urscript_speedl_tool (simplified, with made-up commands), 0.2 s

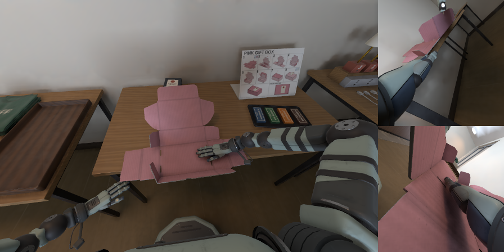R 122 622 319, -30 95 1, -95 -30 -6, 26, tips 46 87 62, 22 121 81, 3 130 84, -15 122 82. L -312 657 138, 33 89 32, -65 46 -60, 25, tips 47 -87 62, 23 -120 81, 4 -129 85, -14 -122 81. Base. Camera 1386, 0 76 65, 100 0 0

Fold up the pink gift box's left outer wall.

right: speedl(in_tool([-0.002, -0.001, 0.001, 0.00, 0.00, 0.00]), a=5)
right: rq_move(221)
right: set_thumb([0.000, 0.000, 0.000])
right: set_index([-0.001, -0.010, 0.007])
right: set_middle([0.000, 0.000, 0.000])
right: set_ring([0.000, 0.000, 0.000])
left: speedl(in_tool([-0.050, -0.125, -0.097, 0.02, 0.08, 0.15]), a=5)
left: rq_move(178)
left: set_thumb([0.000, 0.000, 0.000])
left: set_index([0.000, 0.000, 0.000])
left: set_middle([0.000, 0.000, 0.000])
left: set_ring([0.000, 0.000, 0.000])
set_base([0.000, 0.000, 0.00])
